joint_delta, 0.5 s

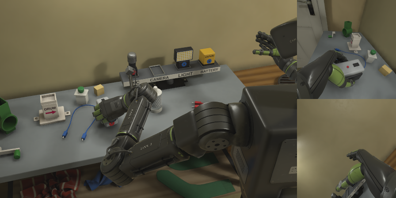R joints 17 16 -15 118 28 -27 88, 539 -75 290, 41 90 17, 90 -43 11, 96, tips 15 -12 123, 21 106 124, 4 106 125, -13 107 122, -28 104 102. L joints 15 49 -16 105 -3 -98 137, 485 504 62, 63 23 -74, 34 -94 0, 57, tips 16 -6 124, 21 -79 126, 4 -79 126, -13 -81 122, -28 -74 109. Torso joints 392. Base. Camera -579 431 926, 79 -7 -61, -9 -100 0

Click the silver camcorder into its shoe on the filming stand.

R501499500501499498500500 L506506499506507493499480t502467495i500515497m500509498r501505500l500500500 B500500500
